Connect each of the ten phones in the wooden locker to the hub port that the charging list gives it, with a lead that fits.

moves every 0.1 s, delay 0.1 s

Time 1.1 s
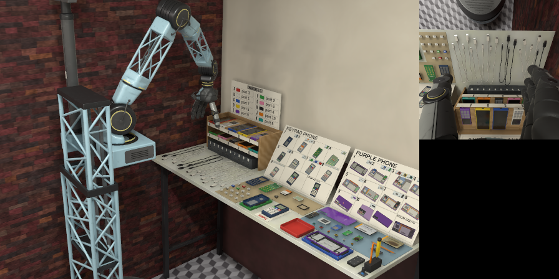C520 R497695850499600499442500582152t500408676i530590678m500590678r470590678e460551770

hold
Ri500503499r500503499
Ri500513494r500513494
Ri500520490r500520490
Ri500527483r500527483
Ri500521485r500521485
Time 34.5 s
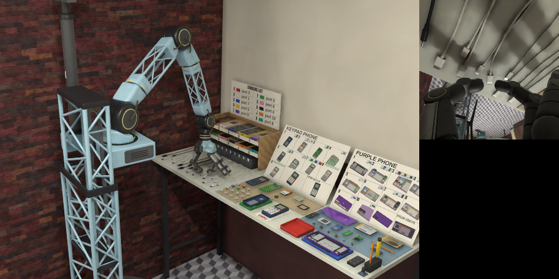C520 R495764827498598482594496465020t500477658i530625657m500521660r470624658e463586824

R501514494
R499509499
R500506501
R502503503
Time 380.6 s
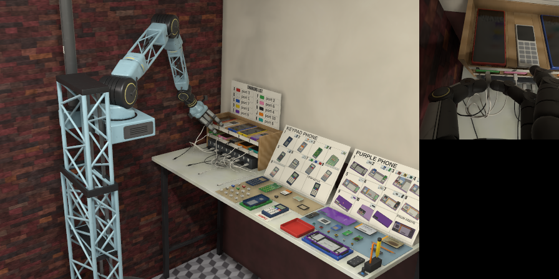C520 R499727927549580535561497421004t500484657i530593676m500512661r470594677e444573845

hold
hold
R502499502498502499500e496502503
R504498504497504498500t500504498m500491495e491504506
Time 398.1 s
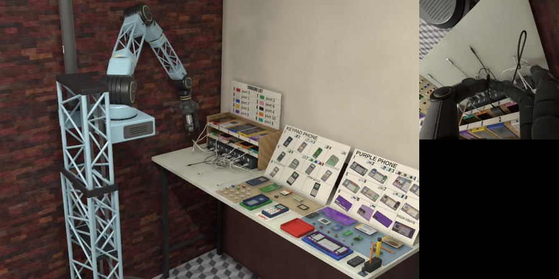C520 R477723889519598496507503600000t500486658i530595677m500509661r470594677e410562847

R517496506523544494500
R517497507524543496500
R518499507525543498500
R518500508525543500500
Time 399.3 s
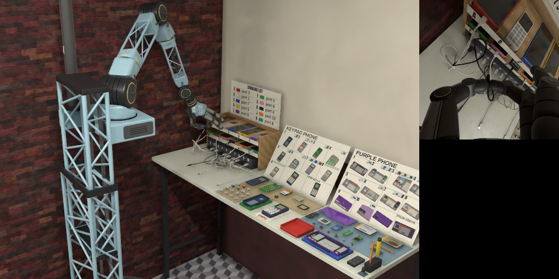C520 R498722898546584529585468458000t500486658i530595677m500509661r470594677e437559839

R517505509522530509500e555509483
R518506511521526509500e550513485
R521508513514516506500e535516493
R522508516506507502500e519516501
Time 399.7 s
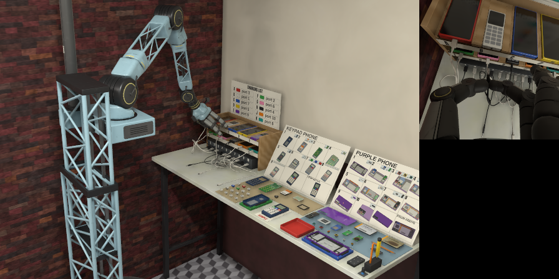C520 R504724901549581533566491425000t500486658i530595677m500509661r470594677e452562835

R517506513e508512504
R509503508t500509494i500499500m500488493e503506502
R505499503501499500500t500510493m500486492e501502500
R503499501t500507495m500491495e501501500
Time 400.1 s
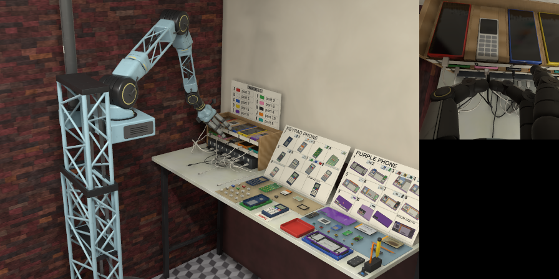C520 R511726906550580534561496421000t500486658i530594677m500509661r470594677e456567835

R502500501t500505496m500494497e501501500
R501500501e501501501
Re500501501
hold
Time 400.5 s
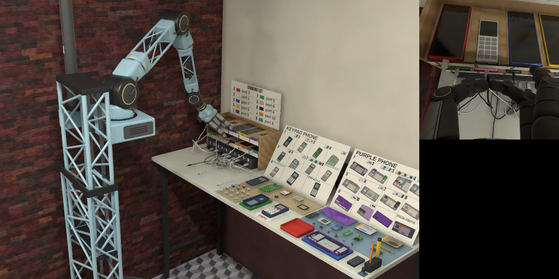C520 R512726907549580535561497421000t500486658i530594677m500509661r470594677e456567835

hold
R500500500
hold
R500500502499501500500
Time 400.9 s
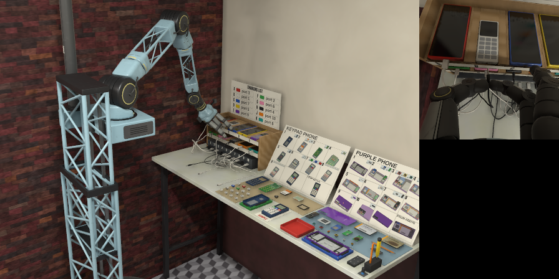C520 R512726907549580535561497421000t500486657i530594677m500509661r470594677e456567835

R500499506499503499500
R500498508498504499500
R502499506498502499500
R503501504497501498500t500505497i500501500m500492496r500500499
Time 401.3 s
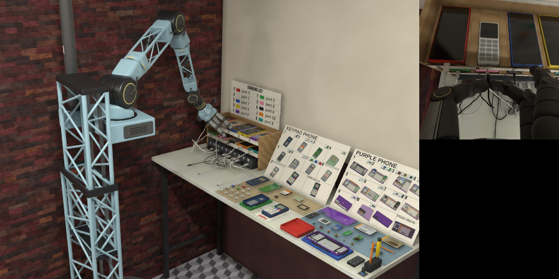C520 R512726909551580531558494419000t500486657i530594677m500509661r470594677e450568840

R503503501497500497500m500493496
R500504501497500497500
R500503500497500497500r500501500
R500502500
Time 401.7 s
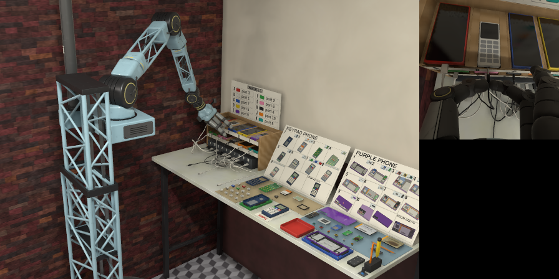C520 R513727910554580528558490419000t500487657i530595677m500509661r470594676e446570843

R500501500
R500501500
hold
hold
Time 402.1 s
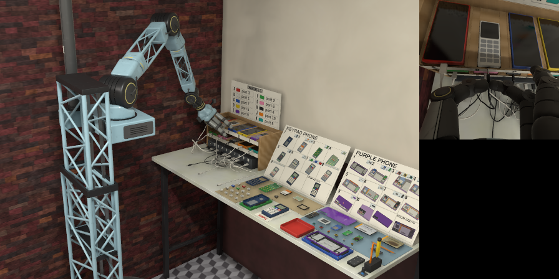C520 R513727910554579527558488419000t500487657i530595677m500509661r470595676e444571844

hold
R501500499
hold
R501500498
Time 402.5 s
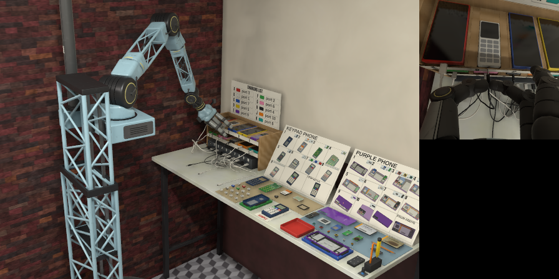C520 R513728910554579527558488419000t500487657i530595677m500509661r470595676e444571844

R501500499
hold
hold
hold
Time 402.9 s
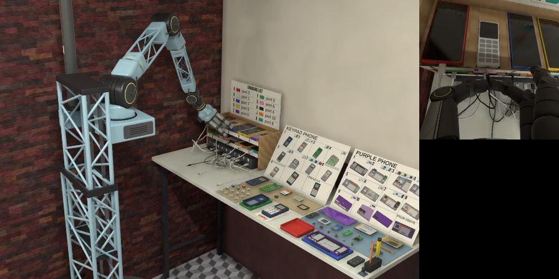C520 R514728909554579527558488419000t500487657i530595677m500510662r470595676e444571844

hold
R500499499
R500498499t500503499m500492495
R501498499
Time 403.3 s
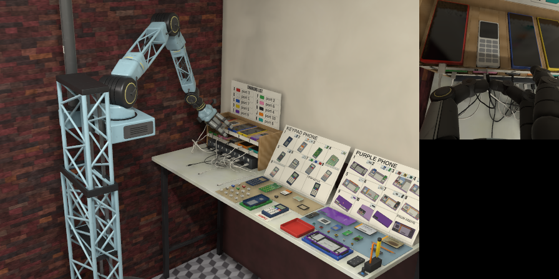C520 R514727909554579527558488419000t500487657i530595677m500510662r470595676e444571844

hold
R502500499
hold
hold
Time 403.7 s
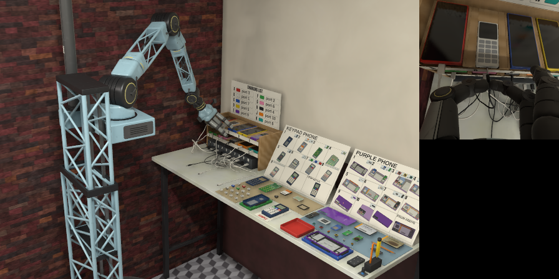C520 R514727909554579527558488419000t500487657i530595677m500509662r470595676e445571844

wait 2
R501500500
hold
R502500501
hold
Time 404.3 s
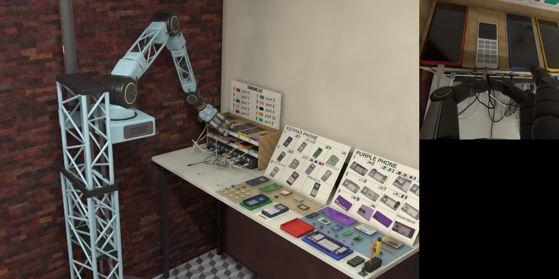C520 R514727909554579527558488419000t500487657i530595677m500509662r470595676e445571844

R501499501501500501500
R500498501502500502500
R501497501502500502500
R500496502503500502500
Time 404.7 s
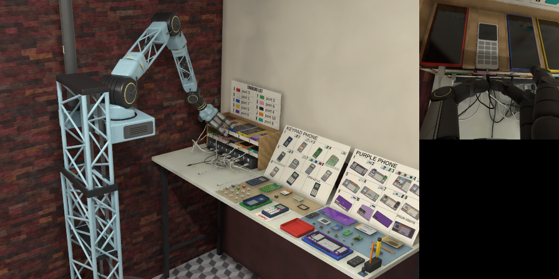C520 R515727910553580529558491419000t500487657i530595677m500509662r470595676e447570842

R500496503503500502500m500491494
R501497502502500502500
Rt500504498
R501499501501500501500t500505497m500489493
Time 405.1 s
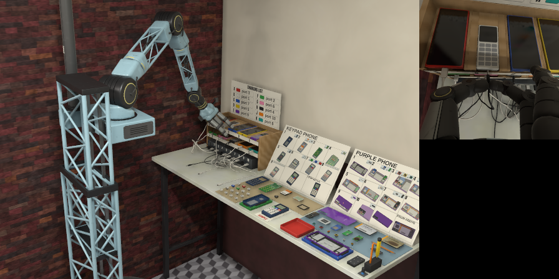C520 R515726910551580531558494419000t500487657i530595677m500509661r470595676e449569841

Rt500506497m500488492
Rt500505497m500489493
Rt500506496m500488492
Rt500507496m500487491
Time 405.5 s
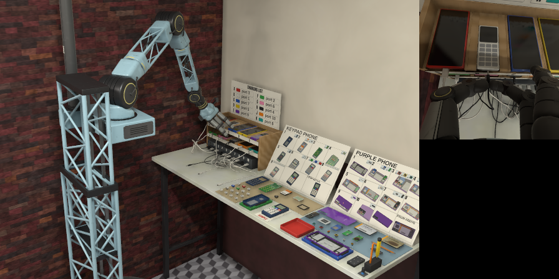C520 R515726911551580531558495419000t500486658i530595677m500509661r470595676e450569840

Rt500508495m500485490
Rt500512493i500501499m500479485r500501499
R501499501t500514491m500476482
Rt500515491m500475482
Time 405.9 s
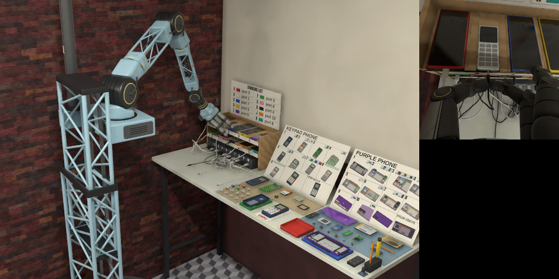C520 R515726911551580532558495419000t500487658i530595676m500509661r470595676e450569840

R502499502i500499500r500500501
R503499502r500499501
R504499503
R504500502
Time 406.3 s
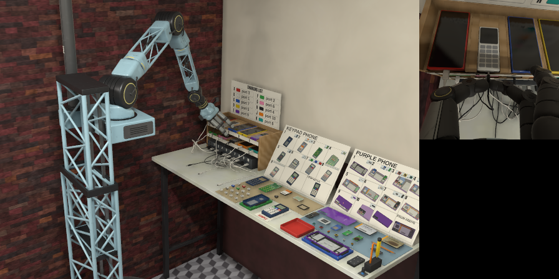C520 R515725911551580531558495419000t500487658i530594676m500509661r470595676e450569840

R504500503
R505500503
R505500504
R506500504
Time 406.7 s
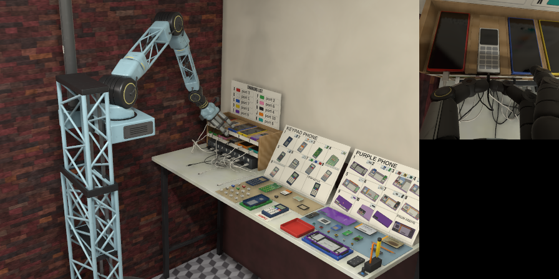C520 R516725912551580531558495419000t500487658i530594676m500509661r470594677e449570841

R505500504
R505500503
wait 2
R501501500500500500500
hold
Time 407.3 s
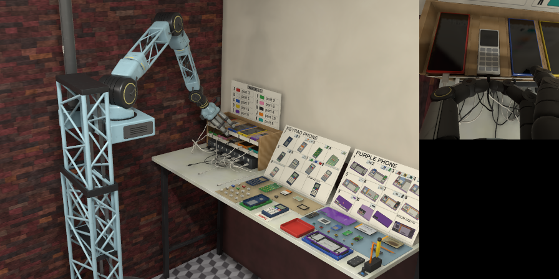C520 R516725912551580531558495419000t500487658i530594676m500509661r470594677e449570841

hold
hold
hold
hold
R501500500500500499500
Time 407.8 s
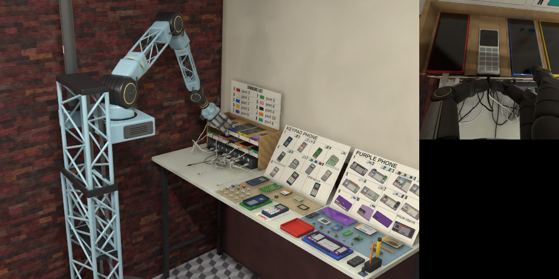C520 R516725912551580531558495419000t500487658i530594676m500509661r470594677e449570841

Rt500511493m500480487
Rt500504498m500493496
Rt500499500m500501500
hold
Rt500499500
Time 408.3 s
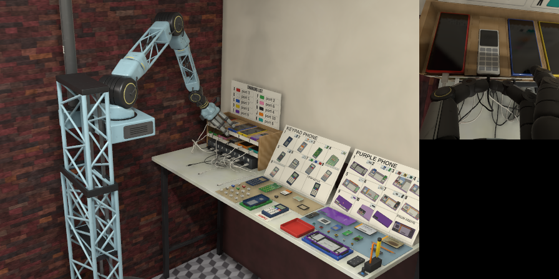C520 R517725912551580531558495419000t500486658i530594676m500509661r470594677e449570841

Rt500498500m500502500
Rt500496500i500506498m500504500r500506497
R500500500t500494500i500515492m500507499r500517491
Rt500496500i500517491r500520489
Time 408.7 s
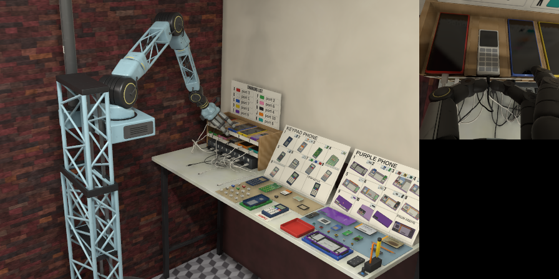C520 R517725912551580531558495419007t500483658i530601674m500513661r470601673e449570841

Ri500516490r500517489
Ri500515489r500511491
Ri500512491r500505496
R499499499t500499500i500508493m500501500
